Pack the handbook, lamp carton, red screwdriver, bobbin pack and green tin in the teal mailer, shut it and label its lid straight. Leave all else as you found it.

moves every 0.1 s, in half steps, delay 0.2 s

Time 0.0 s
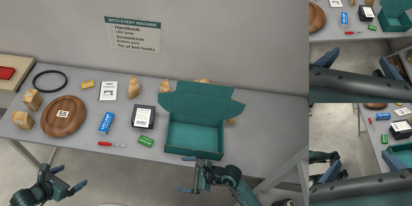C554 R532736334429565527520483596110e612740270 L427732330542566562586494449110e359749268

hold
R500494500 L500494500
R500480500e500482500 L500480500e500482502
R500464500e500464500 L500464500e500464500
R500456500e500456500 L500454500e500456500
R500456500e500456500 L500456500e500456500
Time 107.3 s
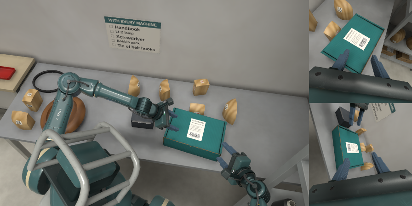C554 R571716351469542585516414549060e567685233 L531740394569572507503506400060e421679401

hold
hold
hold
hold
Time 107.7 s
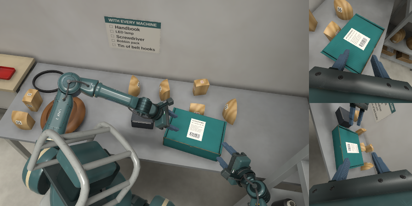C554 R571716351469542585516414549060e567685233 L531740394569572507503506400060e421679401

done
